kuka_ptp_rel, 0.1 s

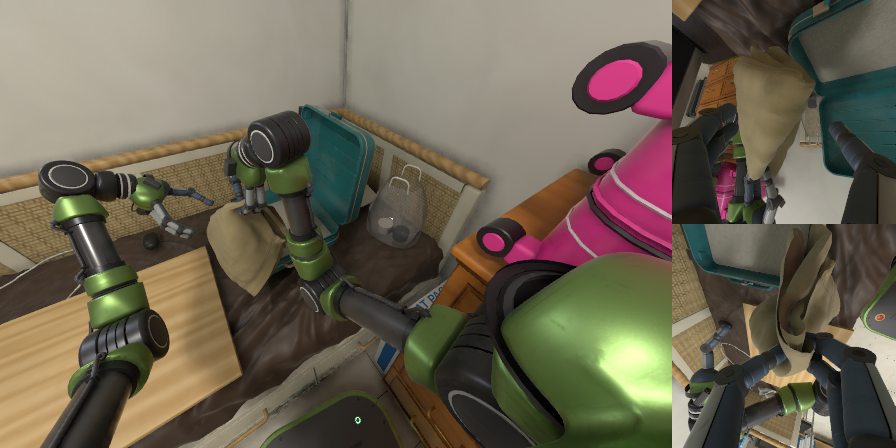R joints -18 49 121 12 -110 -169, 580 0 391, 23 32 -92, -89 -32 -33, 2, tips 0 -2 142, 12 20 144, -12 14 148. L joints 8 53 80 58 -100 -166, 669 123 320, -32 -68 -66, 90 -43 1, 102, tips 0 60 146, 12 -59 147, -12 -59 146. Torso joints 238. Base. Head -24 44. Camera 110 -33 725, 65 -29 -70, -41 -91 0

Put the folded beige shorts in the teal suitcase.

R: GRIP(0.0)
L: PTP_REL {A1 -0.48, A2 -0.93, A3 0.77, A4 -0.31, A5 0.38, A6 0.05}
L: GRIP(102.4)
